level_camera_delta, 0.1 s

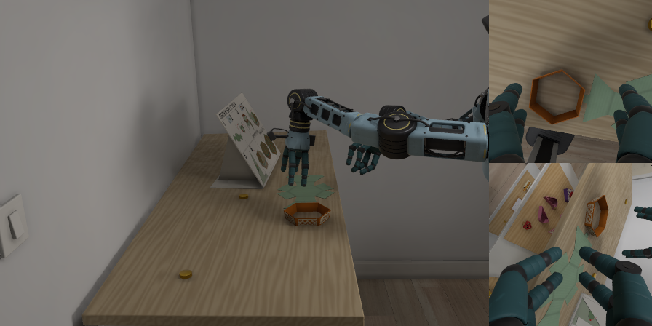R 330 536 1665, -63 63 -45, -51 -78 -36, 19, tips 19 -17 131, 19 18 131, -19 18 131, -19 -18 131. L 116 503 1515, -15 99 -1, -10 0 100, 112, tips 19 66 131, 19 -66 131, -19 -66 131, -19 66 131. Base. Camera 633, -2 29 96, 100 6 0

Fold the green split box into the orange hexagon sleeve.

R501499500500500500500t500500500r500500500 L501499500500500500500t500500500r500500500 B525464442
